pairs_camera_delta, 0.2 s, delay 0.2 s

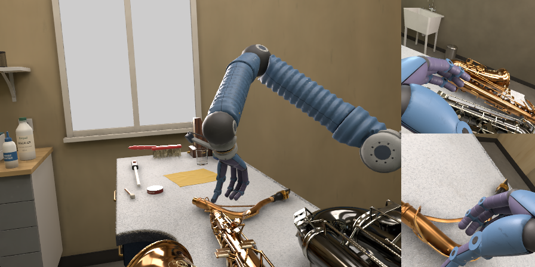R 63 181 1007, -20 96 22, 68 -3 73, 54, tips 15 7 144, 23 76 142, 6 76 142, -10 77 137. L 526 -40 514, -66 43 61, 64 -11 76, 116, tips 15 27 139, 23 -111 142, 6 -111 142, -11 -111 137. Camera 415, -5 -99 -16

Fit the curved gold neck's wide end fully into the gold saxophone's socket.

R: position x=+1 y=+45 z=+11 rotation rx=+0.0 ry=+0.0 rz=+0.0 grip=-1 thumb thumb_x=+0 thumb_y=+0 thumb_z=+0 index index_x=+0 index_y=+0 index_z=+0 ring ring_x=+0 ring_y=+0 ring_z=+0 | L: position x=-1 y=+0 z=+0 rotation rx=+0.0 ry=+0.0 rz=+0.1
